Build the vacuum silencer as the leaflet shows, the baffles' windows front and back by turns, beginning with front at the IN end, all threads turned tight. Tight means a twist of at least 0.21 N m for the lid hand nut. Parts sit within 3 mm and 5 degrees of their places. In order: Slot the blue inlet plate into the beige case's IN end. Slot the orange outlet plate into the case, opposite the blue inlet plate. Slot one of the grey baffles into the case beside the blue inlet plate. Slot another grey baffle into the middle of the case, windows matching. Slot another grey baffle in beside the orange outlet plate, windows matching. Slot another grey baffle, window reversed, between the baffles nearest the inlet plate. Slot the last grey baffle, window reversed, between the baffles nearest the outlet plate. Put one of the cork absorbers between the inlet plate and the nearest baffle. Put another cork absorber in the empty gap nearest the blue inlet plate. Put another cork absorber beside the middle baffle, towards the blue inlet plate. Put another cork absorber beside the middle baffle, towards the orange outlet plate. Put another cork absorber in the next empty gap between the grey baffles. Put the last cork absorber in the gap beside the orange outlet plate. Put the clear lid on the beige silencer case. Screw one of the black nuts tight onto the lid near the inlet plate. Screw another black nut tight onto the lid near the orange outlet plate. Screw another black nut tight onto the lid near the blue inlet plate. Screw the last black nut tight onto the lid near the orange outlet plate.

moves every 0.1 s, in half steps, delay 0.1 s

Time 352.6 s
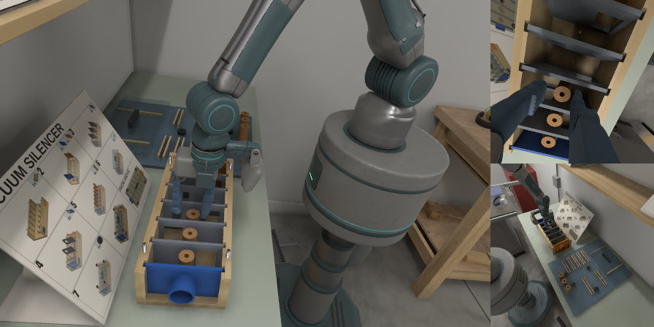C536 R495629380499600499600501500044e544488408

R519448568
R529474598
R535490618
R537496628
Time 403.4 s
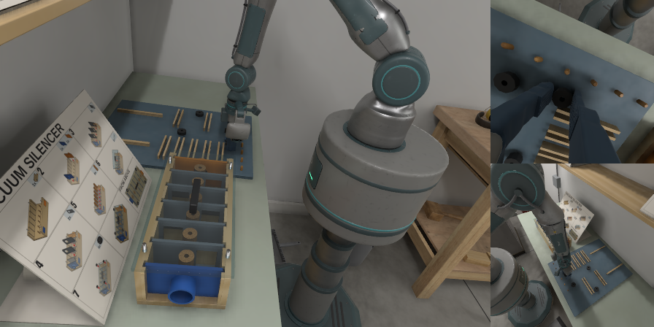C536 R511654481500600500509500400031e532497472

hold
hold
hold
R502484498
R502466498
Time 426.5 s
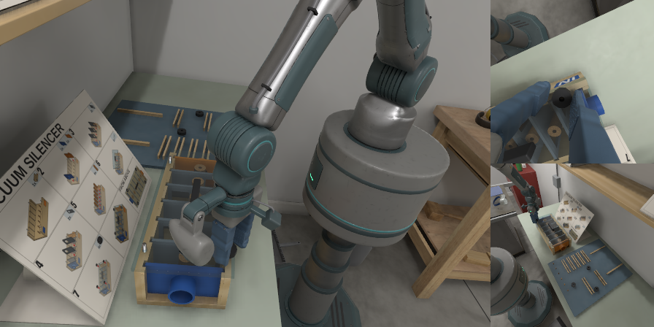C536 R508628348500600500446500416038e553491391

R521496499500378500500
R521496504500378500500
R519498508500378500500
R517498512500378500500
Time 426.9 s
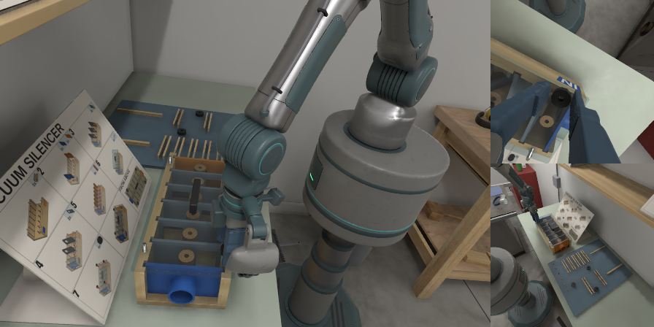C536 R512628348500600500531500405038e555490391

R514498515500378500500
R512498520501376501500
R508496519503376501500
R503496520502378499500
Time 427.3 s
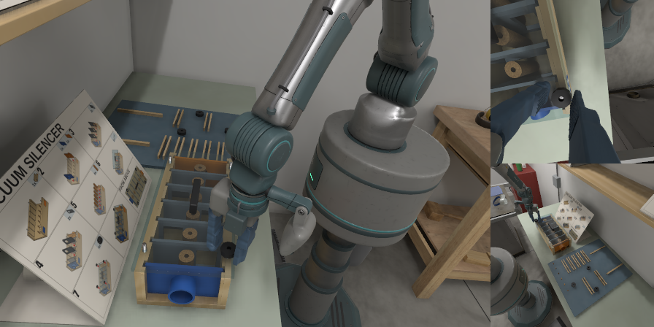C536 R514628350500600500593500464038e556488392

R499498520500378500500
R496498520500378500500
R493496517502378501500
R489496515502378501500
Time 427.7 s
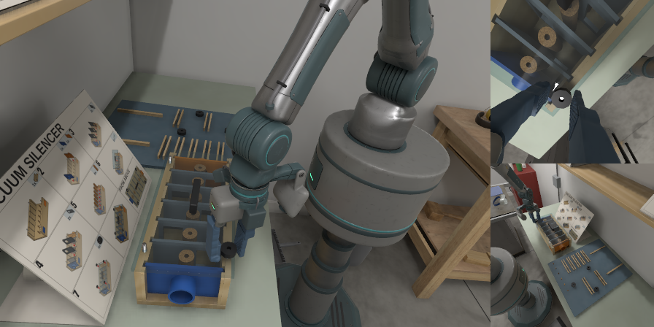C536 R514628354500600500587500549038e555487394

R486498512500376500500
R486498508500376500500
R486498503501382502500
R489496498500402502500
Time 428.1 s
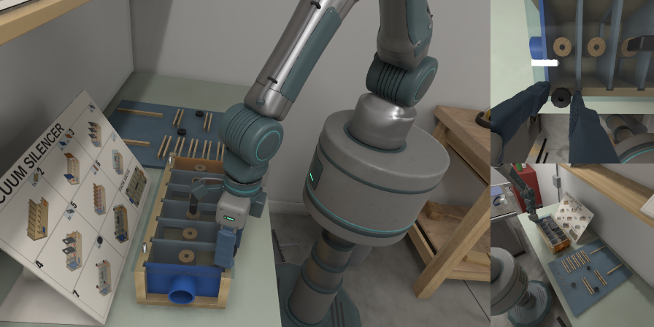C536 R511628356501600500517500598038e554488395

R494496494500428502485
R499496496500462500500
hold
R501498498
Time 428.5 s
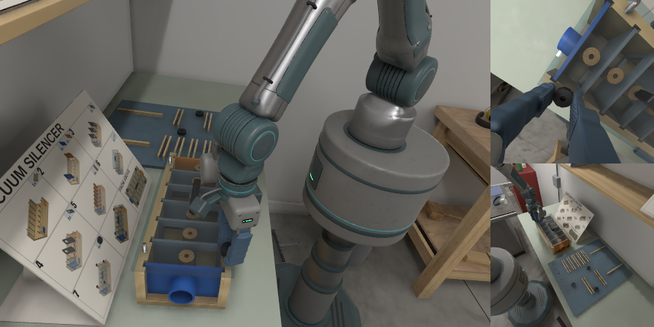C536 R509628356500600500464500593030e553489395

R501498498499500502500
hold
R501498498499502502490
hold
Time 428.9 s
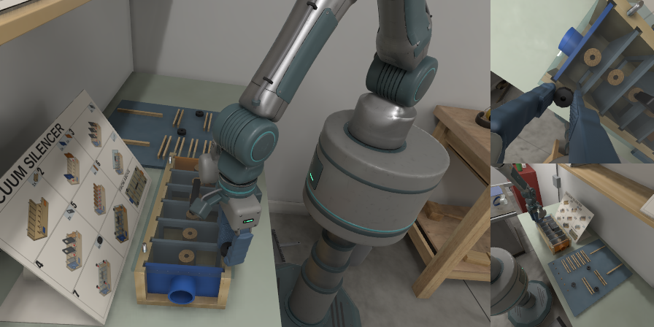C536 R509628356500600500463500593030e553489394

hold
hold
hold
R504498500498528499500
R508498501498558499500
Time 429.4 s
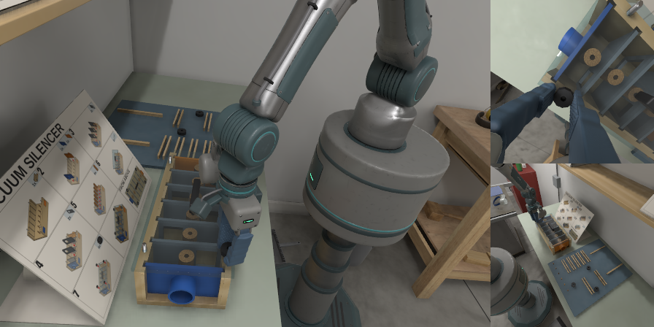C536 R509628355500600500463500593029e553489394

R510496501500588500500
R515496499500608500500
R514496496498620500500
R513496494498622500500
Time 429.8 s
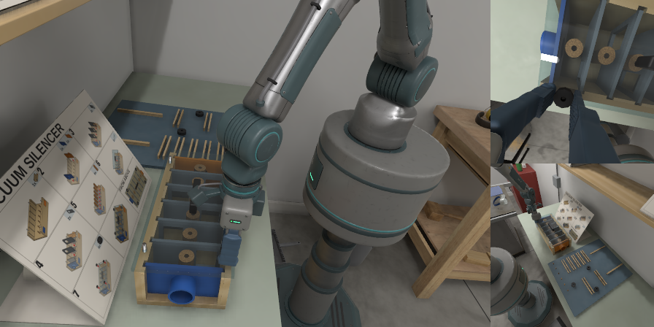C536 R511628356500600501518500598029e554488394

R511496491498622501500
R510496490498622501500
R508496488497622500500
R504496489497622501500
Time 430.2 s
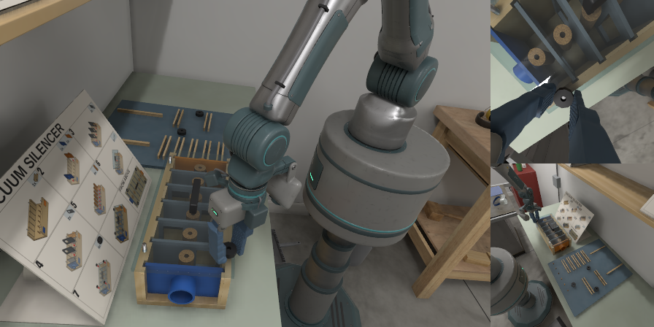C536 R513628354500600501587499550029e555488393

R502496488497620501500
R499496490498620500500
R497496490498620500500
R493496492498620501500
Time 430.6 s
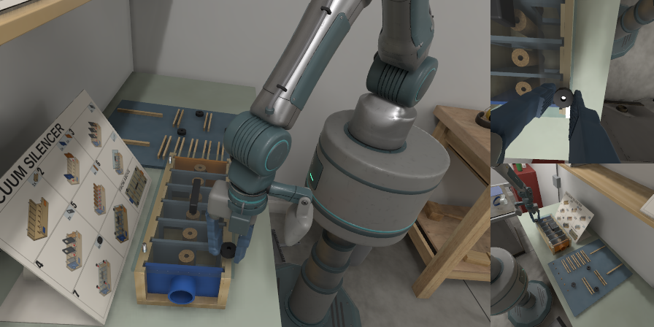C536 R514628351500600501594500466029e555489392

R491496494498620501500
R490496496499622501500
R488496499499622502500
R490496503499620502500
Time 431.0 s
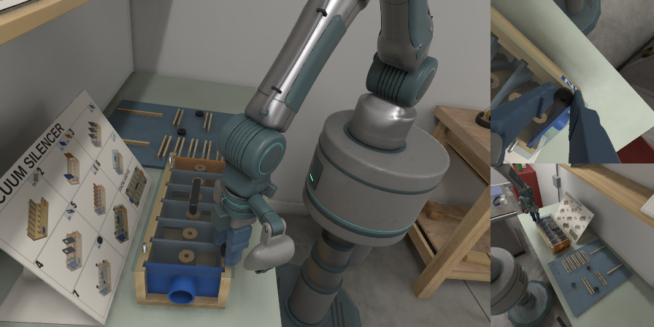C536 R511628349501600501535500407029e554490391

R489496506500620502500
R491496509500620502500
R493496510498620501500
R495496512498620501500
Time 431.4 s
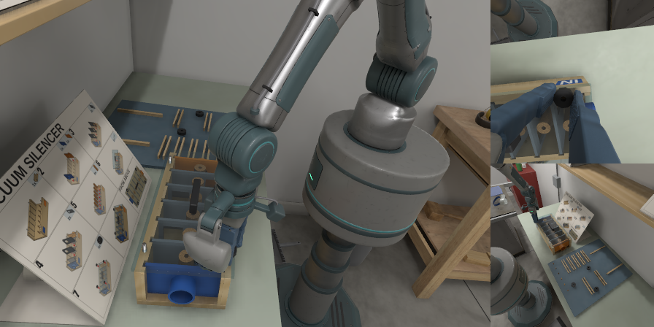C536 R508629349501600500452501412029e553491391

R496496514501620502500
R499496514502620501500
R501496516500620500500
R505496515500616500500
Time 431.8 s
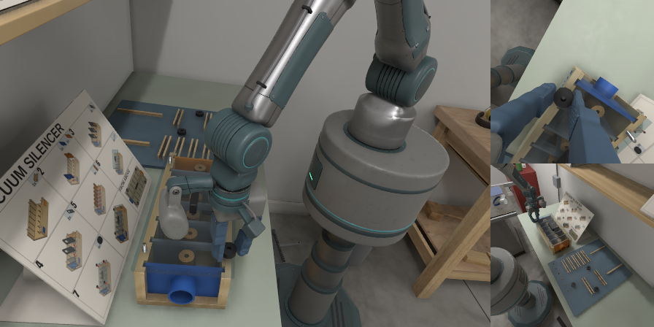C536 R507629351500600500402500480029e552491393

R506494512500598500500
R506494509500574500510
R506494504500542500509
hold
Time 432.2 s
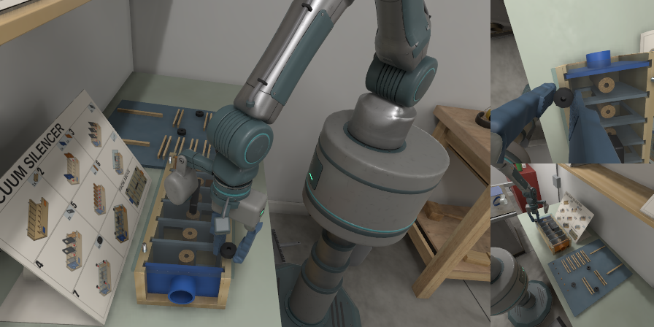C536 R507629354500600500412500548029e552490394

R506496501
hold
R501496502500486500500
R497496499500466500500
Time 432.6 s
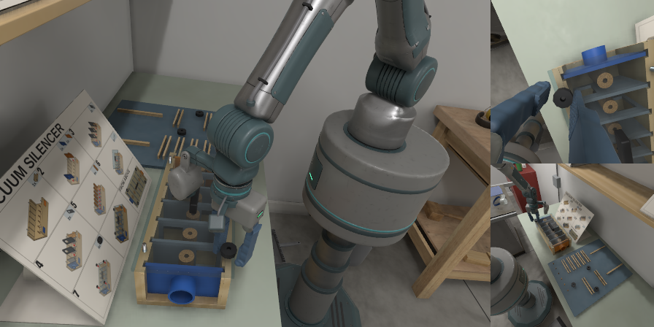C536 R507628354500600500416500554038e552490394

R495498496500434500500
R497498490502406499500
R499498485500390500500
R504496483500386500500
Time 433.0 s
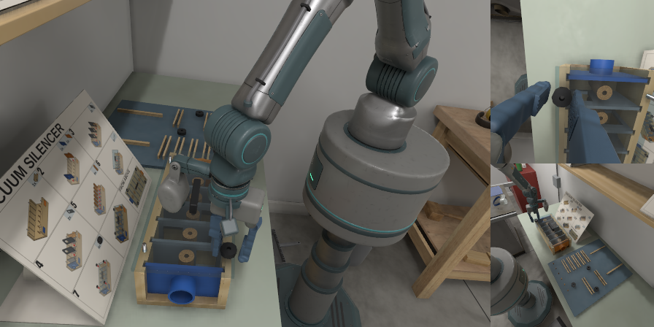C536 R506628353500600500401500514038e552491393

R507496484500386500500
R512496487500386500500
R515498490500388500500
R516498493499388502500
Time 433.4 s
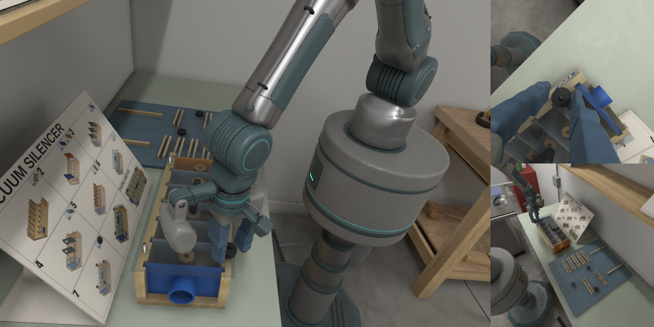C536 R507628349500600500422501437038e552491392

R517498496500388500500
R520498499500386500500
R519496501500386500500
R518496505500388500500
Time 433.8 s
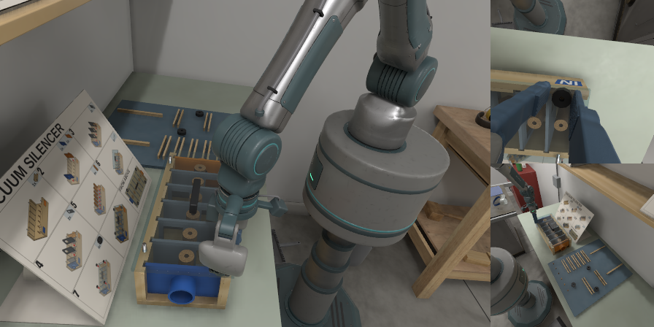C536 R510628348500600500492500400038e554491391

R517496508500388500500
R515498512500388500500
R513498513500388500500
R512498516501386499500
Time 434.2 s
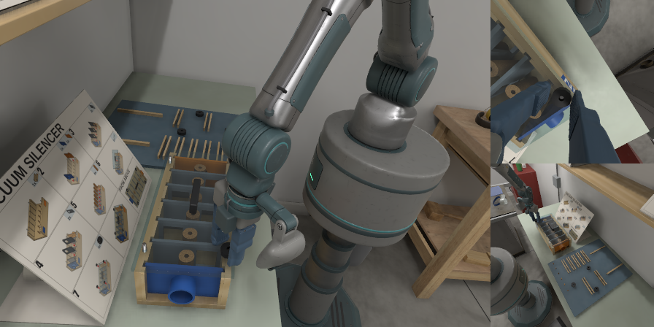C536 R513628349500600500567500426038e555489391

R509496519502386499500
R504496518500388500500
R502498518500388500500
R498498518500390502500
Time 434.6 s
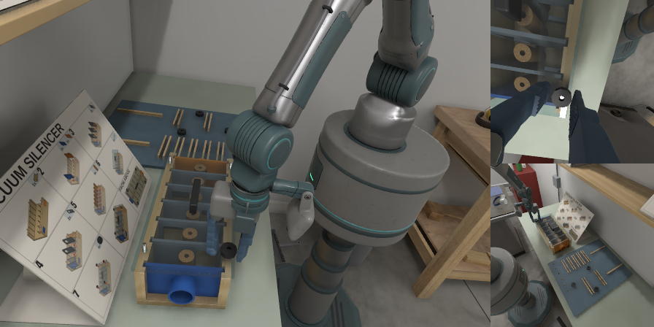C536 R514628352500600500600500498038e556488393

R494498511502410502500
R493496506502434501484
R496498502500464500500
hold
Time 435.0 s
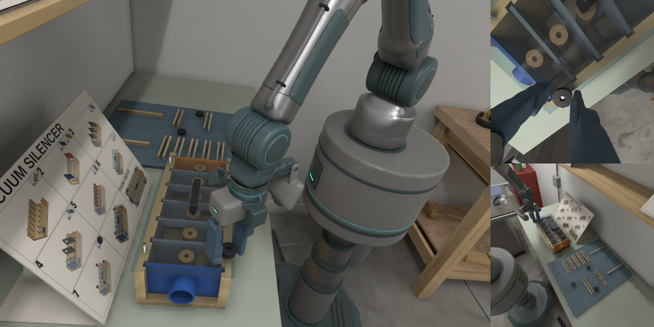C536 R514628354500600500581500559038e555488394

hold
hold
hold
R501496498500526500500
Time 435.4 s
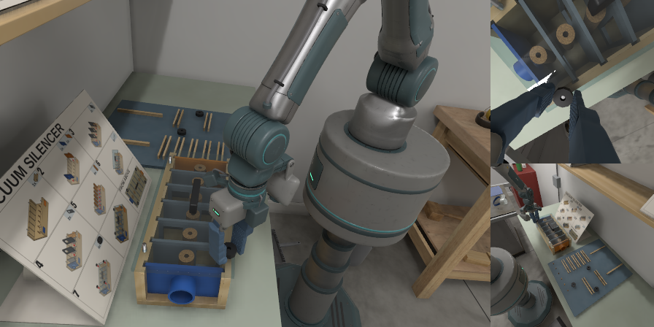C536 R513628354500600500577500564031e555488394

R501496496500554500500
R503496492500584500500
R502498489499604502500
R501496487499616502500
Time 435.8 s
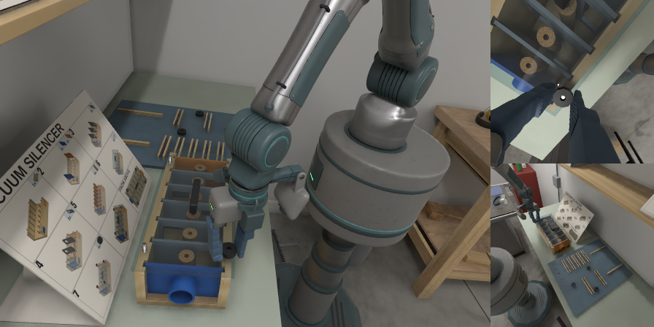C536 R514628353500600501596500526031e555488393

R498496489498618500500
R496496490498616500500
R494496491498616500500
R490496494498618501500
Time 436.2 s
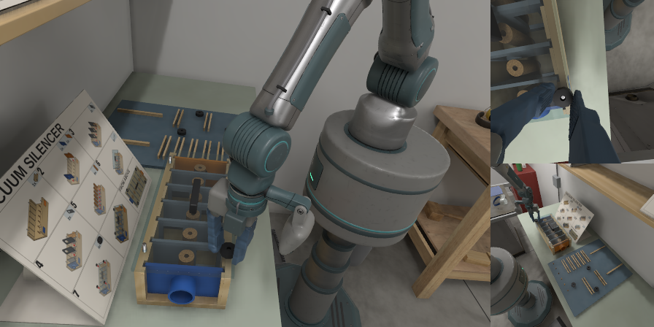C536 R513628350501600501585500448031e555489392

R489496496498618501500
R490496499499618502500
R489496503499616502500
R490496505500616500500
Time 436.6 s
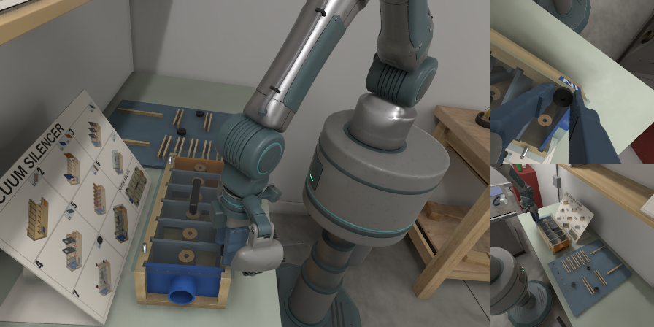C536 R511628348501600500519500402031e554490391

R489496507500618500500
R491496511500618500500
R494496513501616502500
R495496515501618502500
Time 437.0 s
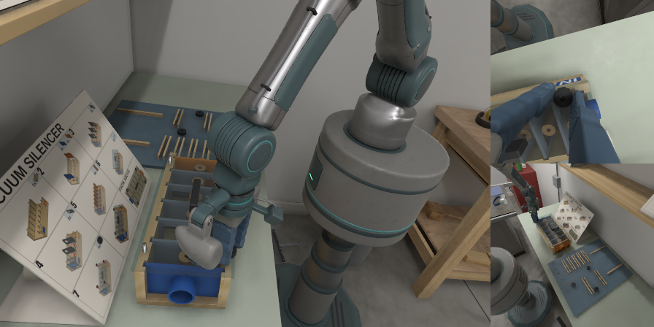C536 R508628349501600500441500419031e553491392

R496496517500614500500
R499496514500598500500
R501496512501574498500
R503496509501544498500
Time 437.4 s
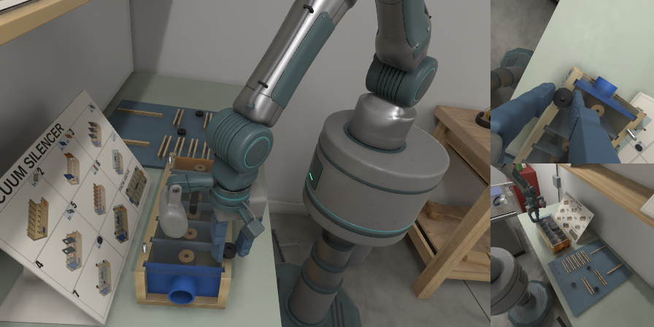C536 R506628351500600499402499478031e552491393

hold
hold
R506496505502504500500
hold
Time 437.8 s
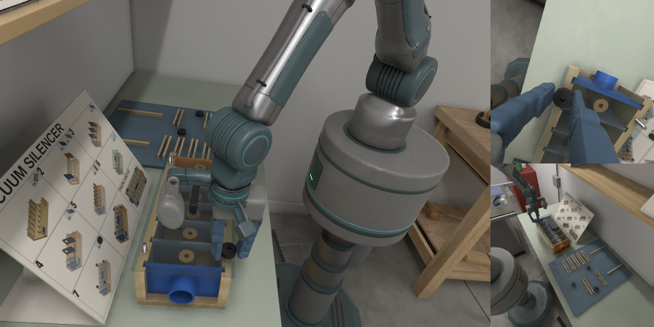C536 R506628351500600499401500490031e552490393

hold
R506496505500516500500
R505496507500530500500
R505498508500544498500
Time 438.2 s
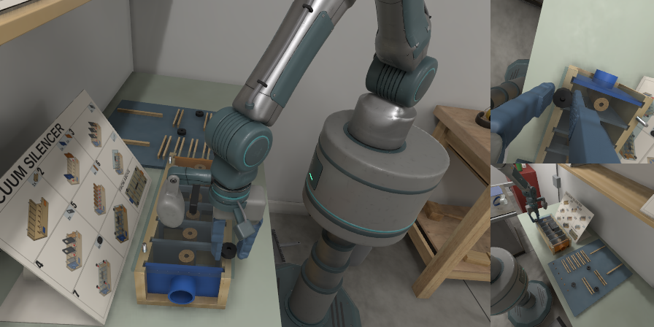C536 R506628352500600500400500496031e552490393

R506498510500550498500
R506498508500536500500
hold
hold
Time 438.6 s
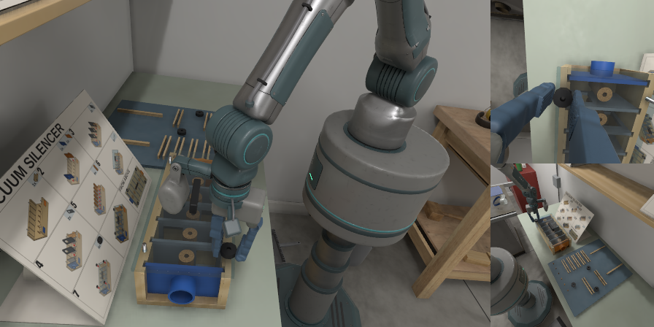C536 R506628353499600499402499522030e552490394

hold
R505498503502502498514
hold
hold
hold
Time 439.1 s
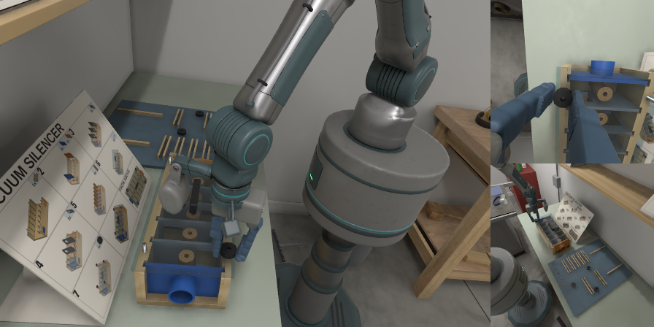C536 R506628353500600500403500522030e552490393

hold
hold
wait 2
R502484502
R499468504
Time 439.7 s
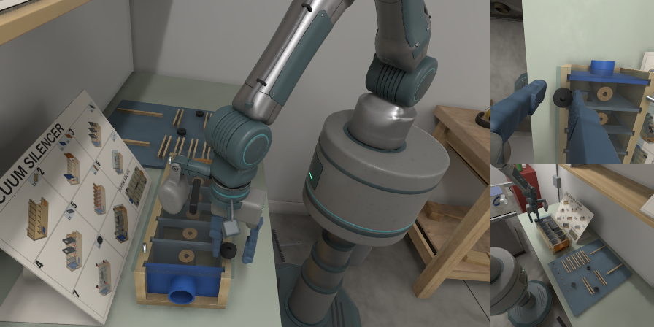C536 R506628353500600500403500522044e552490393

R497440507498498500500
R497426515500494500500
R492432539500480500500
R486452564500464500500
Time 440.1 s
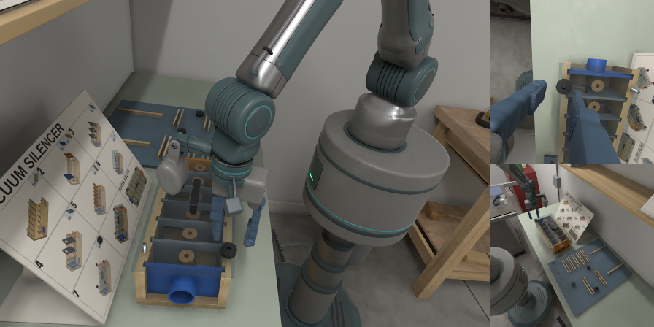C536 R506616355500600500402500519044e555485398

R478476596500444500500
R473490618502432500500
R469498631502426500500
R470498631502424500500
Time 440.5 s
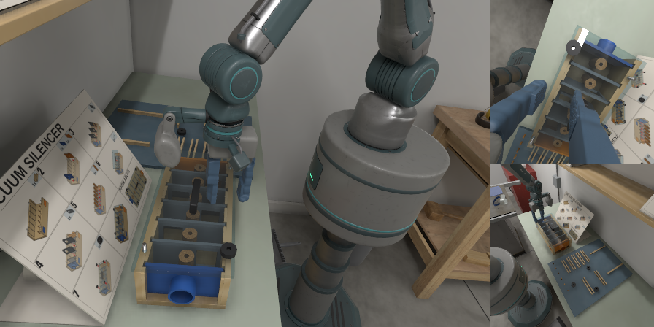C536 R500612375500600500402500478044e556479409

R469498633502422501500
R469496631502422501500
R470498633502422501500
R470498634502422501500
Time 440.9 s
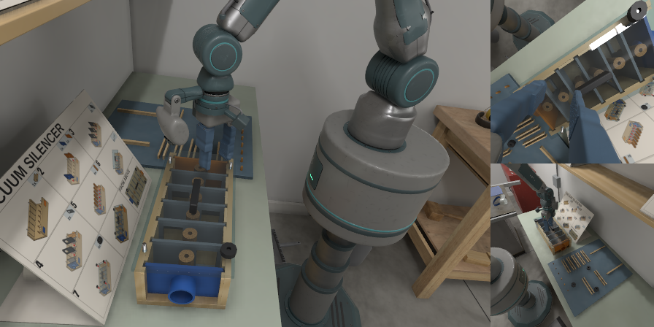C536 R494612402500600499429500430044e553476422

R470498634503422500500
R469498634503422501500
R469498633503422501500
R469498634502424501500
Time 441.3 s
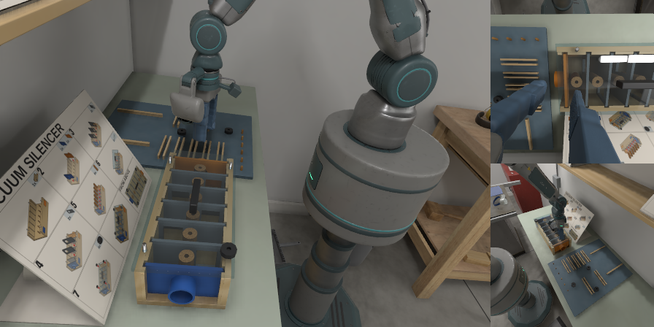C536 R488612429500600499478499403044e550476435

R469498634502424502500
R470498634502422500500
R469498633504422500500
R468498632504422501500
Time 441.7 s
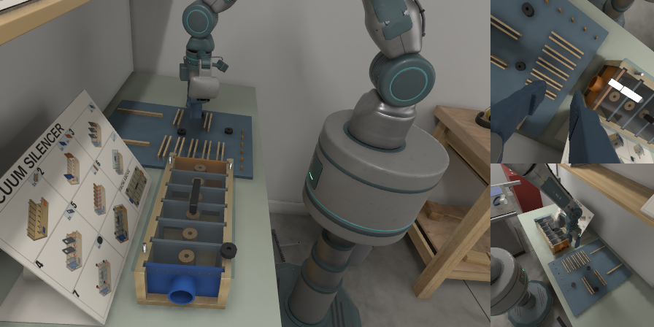C536 R481612456500600499532499405044e547478448

R470506631504424502500
R470518627503426499500
R473544612503434500500
R477572593503446500500
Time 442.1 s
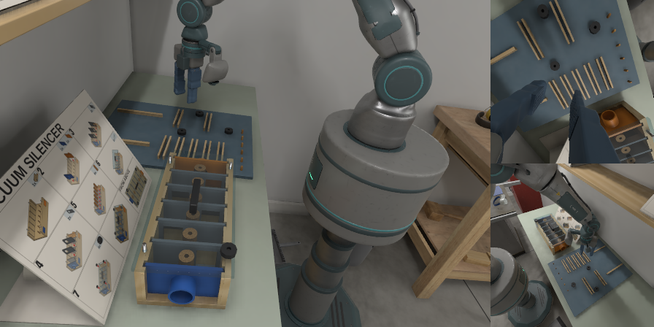C536 R475615482500600499576499436044e542484461

R487600560503464500500
R493614530503480501500
R499602510
R500580500
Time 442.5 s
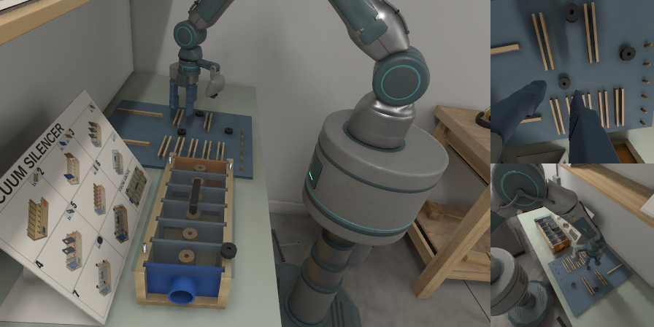C536 R472636494501600499589499455044e531497471

R501548497
R501526497
R499508498501500502500
R501502497
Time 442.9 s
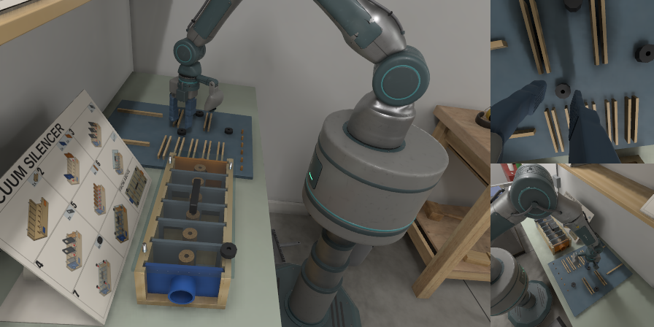C536 R472645494501600500589499455044e526505473

hold
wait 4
R502496495
hold
hold
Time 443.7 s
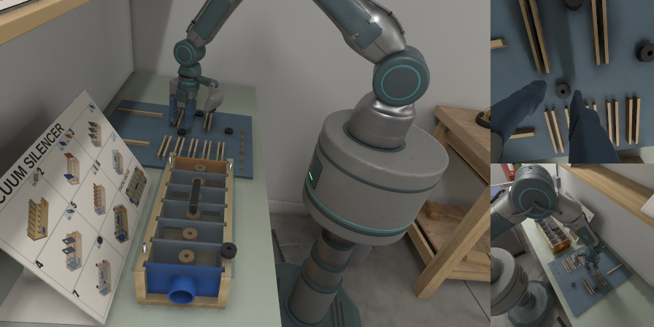C536 R472645494500600500589500455044e526505473

hold
R500504496500508500500
R499512494500518500500
R498524492501524502500
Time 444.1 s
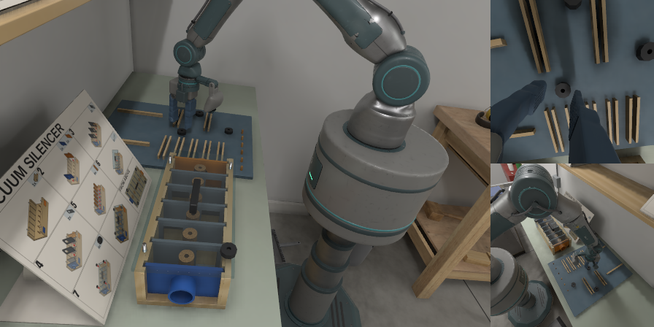C536 R472645493500600500588500453044e526505473

R499532494501522502500
R498532497500514500500
R496526501
R498514501
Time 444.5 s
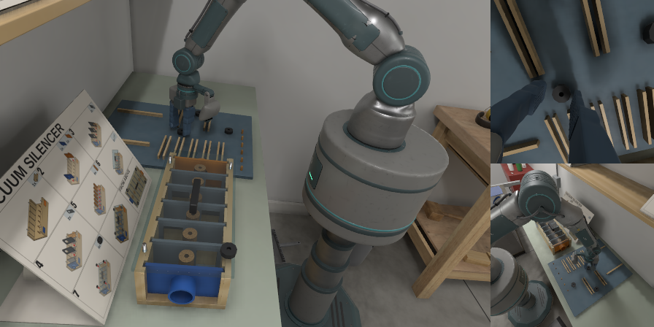C536 R471652492500600500581500441044e523510473

hold
R502496499
R502496499501500502479
hold
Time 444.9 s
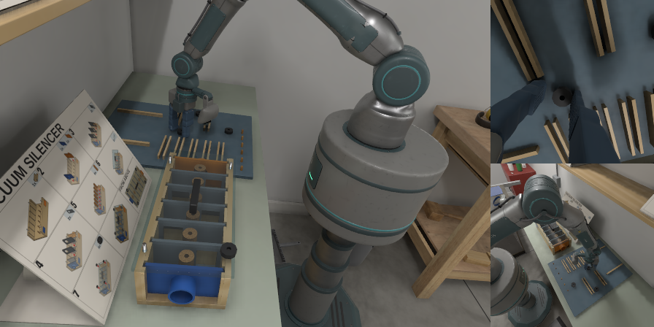C536 R470654493500600500580500441044e522511473

R502496499500500500500
hold
hold
R502498499
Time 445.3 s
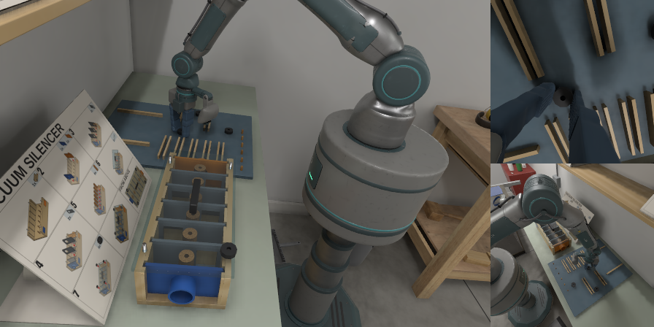C536 R470654493500600500580500440031e522511473

hold
R502498499500500500490
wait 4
R502484499
R502466499
